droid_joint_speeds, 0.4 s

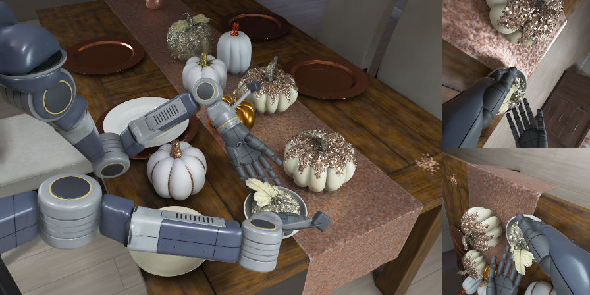R joints -50 76 86 32 -21 -71 62, 539 308 166, -29 96 1, 38 12 -92, 27, tips 56 104 74, 26 141 100, 4 151 104, -18 144 99, -39 121 87. L joints 76 29 -39 96 65 -86 99, 506 364 166, 68 -73 -6, -26 -32 91, 29, tips 56 -104 75, 27 -143 97, 4 -152 104, -18 -144 99, -40 -123 85. Torso joints 530. Camera 601 -298 794, -23 73 -64, 95 31 1

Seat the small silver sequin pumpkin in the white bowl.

[0.05, 0.00, -0.01, 0.01, 0.01, -0.06, -0.03, 0.73, 0.000, 0.000, 0.000, 0.000, 0.000, 0.000, 0.000, -0.003, 0.003, 0.001, 0.002, -0.005, 0.000, 0.000, 0.000, 0.04, 0.03, 0.04, -0.05, 0.05, -0.05, -0.06, 0.70, 0.000, 0.000, 0.000, 0.000, 0.000, 0.000, 0.001, -0.009, -0.007, 0.000, 0.004, 0.001, 0.000, 0.000, 0.000, 0.000]
